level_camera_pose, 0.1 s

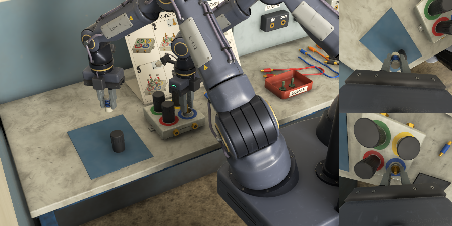R 13 789 1163, 0 100 0, 64 0 77, 24. L -225 719 1090, 0 100 0, 96 0 -28, 23. Base. Camera 860, -3 57 82, 100 5 0
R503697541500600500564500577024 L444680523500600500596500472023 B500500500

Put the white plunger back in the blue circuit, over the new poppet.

L444680523500600500596500472000
